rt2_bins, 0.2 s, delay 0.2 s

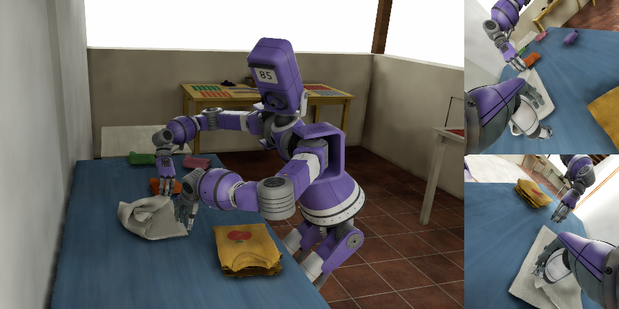R 491 -195 864, 7 0 -100, -4 100 0, 0, tips 17 41 123, 23 56 125, 4 56 125, -13 50 122. L 461 82 869, 9 0 -100, -4 100 0, 48, tips 15 -16 124, 21 -78 125, 4 -79 125, -13 -79 122. Base. Camera 689 1336 1560, -27 -91 -32, -96 27 5

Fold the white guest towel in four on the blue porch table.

0 128 128 128 128 128 128 255 128 128 128 128 128 128 128 128 128 128 128 128 128 127 129 128 129 131 133 128 126 128 128 130 128 129 130 128 128 130 128 128 128 128
